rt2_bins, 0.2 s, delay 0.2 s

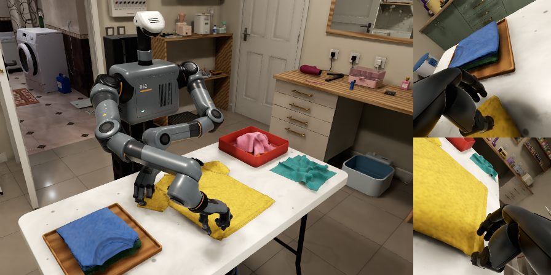R 716 -195 36, 12 6 -99, 19 98 8, 32, tips 17 23 123, 26 71 125, 6 71 124, -13 40 67. L 432 -274 37, -2 5 -100, -47 88 5, 38, tips 16 -20 123, 26 -74 125, 6 -74 125, -13 -41 67. Base. Camera 1250 -775 735, -64 63 -43, 69 73 4

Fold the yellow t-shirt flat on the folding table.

0 129 127 122 128 128 128 169 128 128 128 128 128 128 128 128 128 128 128 128 129 126 122 128 128 128 154 128 128 128 128 128 128 128 128 128 128 128 128 128 128 128
